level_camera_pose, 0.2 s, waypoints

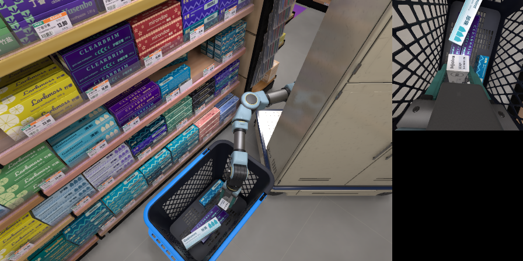R 139 1171 402, -16 96 -21, -79 0 61, 49. Camera 1402, -1 81 59, 100 1 0
R535793351484596479421500561049

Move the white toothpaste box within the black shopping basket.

R532796347478593471421500562047
